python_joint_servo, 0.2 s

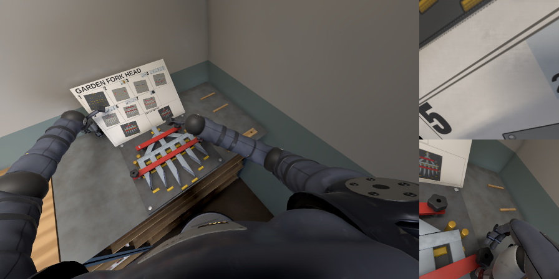R joints 36 16 -54 104 2 -104 75, 525 -77 922, 0 0 -100, 90 -43 0, 40, tips 15 19 125, 24 74 126, 7 74 125, -10 41 59, -21 39 54. L joints 57 35 -56 42 36 -50 47, 709 452 869, 0 0 -100, -84 -55 0, 27, tips 15 -23 124, 24 -65 126, 6 -66 125, -10 -40 66, -22 -39 59. Torso joints 778. Base. Head -14 56. Camera 119 -18 1477, 54 -14 -83, -25 -97 0
right.servo_j([0.629, 0.276, -0.944, 1.808, 0.034, -1.811, 1.307])
right.gripper.move(0.040)
right.move_thumb(0.015, 0.019, 0.125)
right.move_index(0.024, 0.074, 0.126)
right.move_middle(0.007, 0.074, 0.125)
right.move_ring(-0.010, 0.041, 0.059)
right.move_little(-0.021, 0.039, 0.054)
left.servo_j([0.994, 0.608, -0.986, 0.733, 0.624, -0.879, 0.824])
left.gripper.move(0.027)
left.move_thumb(0.015, -0.023, 0.124)
left.move_index(0.024, -0.065, 0.126)
left.move_middle(0.006, -0.066, 0.125)
left.move_ring(-0.010, -0.040, 0.066)
left.move_little(-0.022, -0.039, 0.059)
torso.move(0.778)
base.move(0.000, 0.000, 0.000)
head.move(-0.252, 0.978)

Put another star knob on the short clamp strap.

right.gripper.move(0.039)
right.move_thumb(0.015, 0.020, 0.125)
right.move_index(0.024, 0.075, 0.126)
right.move_ring(-0.010, 0.041, 0.064)
right.move_little(-0.021, 0.039, 0.056)
left.gripper.move(0.011)
left.move_thumb(0.018, -0.053, 0.114)
left.move_index(0.022, -0.052, 0.121)
left.move_middle(0.005, -0.054, 0.119)
left.move_ring(-0.010, -0.040, 0.063)
left.move_little(-0.021, -0.040, 0.056)
